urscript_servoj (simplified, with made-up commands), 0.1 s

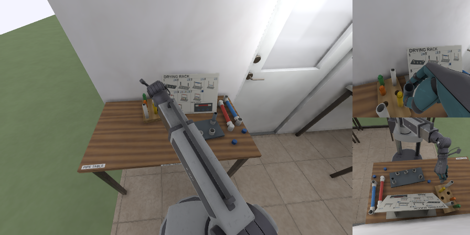R joints -36 103 98 -21 -60 76, 662 391 235, 23 49 -84, 90 -43 -1, 20, tips 14 27 122, 24 62 123, 6 62 122, -8 29 64, -17 31 56. Torso joints 532. Base. Camera 37 182 747, 67 8 -74, 12 -99 0
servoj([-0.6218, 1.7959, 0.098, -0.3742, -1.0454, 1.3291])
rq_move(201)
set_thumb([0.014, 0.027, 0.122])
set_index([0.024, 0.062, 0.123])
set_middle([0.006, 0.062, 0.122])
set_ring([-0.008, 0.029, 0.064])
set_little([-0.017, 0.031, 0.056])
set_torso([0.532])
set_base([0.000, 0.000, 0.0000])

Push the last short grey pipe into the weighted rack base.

servoj([-0.6510, 1.7838, 0.086, -0.5099, -1.1278, 1.5221])
rq_move(241)
set_thumb([0.017, 0.046, 0.116])
set_index([0.023, 0.053, 0.121])
set_middle([0.006, 0.056, 0.120])
set_ring([-0.008, 0.029, 0.062])
set_little([-0.016, 0.031, 0.057])
